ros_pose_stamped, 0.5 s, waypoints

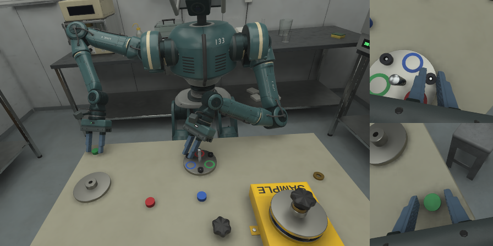R 331 -460 18, 59 -12 -80, -22 -98 -2, 45. L 395 -84 30, 41 -46 -79, -74 -67 1, 18. Base. Camera 952 -55 552, -82 -5 -57, 0 100 -8
right_pose: {position: {x: 0.3306, y: -0.4604, z: 0.0175}, orientation: {x: 0.943, y: -0.107, z: 0.315, w: 0.028}}
right_gripper: {position: 0.0445}
left_pose: {position: {x: 0.3948, y: -0.0838, z: 0.0296}, orientation: {x: 0.865, y: -0.383, z: 0.294, w: 0.133}}
left_gripper: {position: 0.0183}
base: {forward: 0.0000, left: 0.0000, turn_left: 0.000}

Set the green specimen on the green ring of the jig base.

right_pose: {position: {x: 0.3306, y: -0.4607, z: 0.0176}, orientation: {x: 0.943, y: -0.107, z: 0.314, w: 0.027}}
right_gripper: {position: 0.0226}
left_pose: {position: {x: 0.3951, y: -0.0835, z: 0.0287}, orientation: {x: 0.866, y: -0.383, z: 0.293, w: 0.133}}
left_gripper: {position: 0.0085}
base: {forward: -0.0001, left: -0.0001, turn_left: 0.000}
